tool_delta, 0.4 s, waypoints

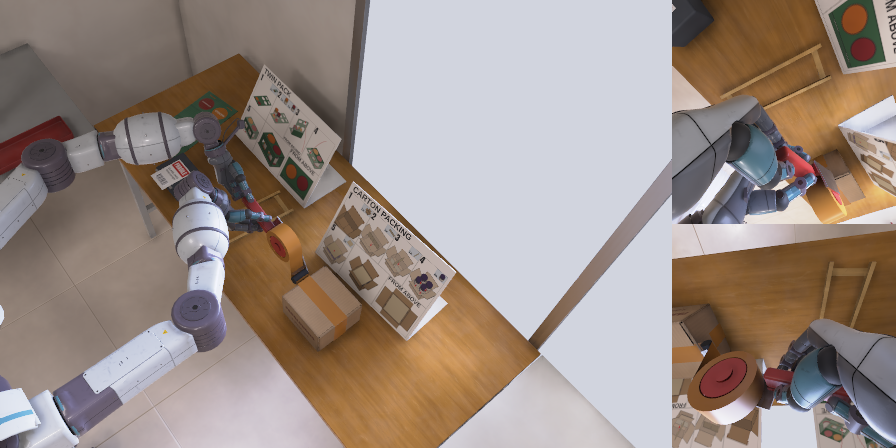R -144 1636 1044, 97 22 4, -22 97 14, 16, tips 20 39 153, 30 76 154, 6 75 153. L -195 1611 1105, 60 32 -74, 26 -95 -19, 6, tips 21 -38 153, 24 -74 155, 9 -56 78. Base. Camera 1828, 4 84 54, 100 -5 0

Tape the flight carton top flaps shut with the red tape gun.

R507500502504502503485t497532488i499480492m500490496 L498501508502498504494t510467487i506531487m500500500 B500500500
